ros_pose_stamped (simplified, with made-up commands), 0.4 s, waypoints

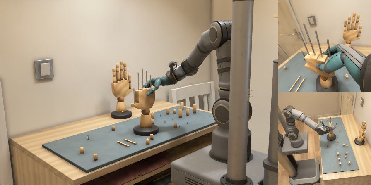R 460 22 180, 0 80 -60, 100 -1 -2, 20, tips 18 22 104, 21 54 106, 6 55 105. Base. Camera -518 925 474, 73 -65 -21, -67 -75 -3
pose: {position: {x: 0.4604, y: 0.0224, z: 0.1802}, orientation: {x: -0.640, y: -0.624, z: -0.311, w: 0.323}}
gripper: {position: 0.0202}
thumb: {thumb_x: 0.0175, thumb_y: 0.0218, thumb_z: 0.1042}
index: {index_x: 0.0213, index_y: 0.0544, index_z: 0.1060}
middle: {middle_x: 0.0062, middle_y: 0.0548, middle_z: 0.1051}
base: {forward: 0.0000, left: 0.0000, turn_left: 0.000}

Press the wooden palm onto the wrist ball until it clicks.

pose: {position: {x: 0.4604, y: 0.0224, z: 0.1862}, orientation: {x: -0.642, y: -0.623, z: -0.308, w: 0.326}}
gripper: {position: 0.0057}
thumb: {thumb_x: 0.0154, thumb_y: 0.0355, thumb_z: 0.1004}
index: {index_x: 0.0186, index_y: 0.0436, index_z: 0.1031}
middle: {middle_x: 0.0051, middle_y: 0.0480, middle_z: 0.1022}
base: {forward: 0.0007, left: -0.0001, turn_left: -0.001}
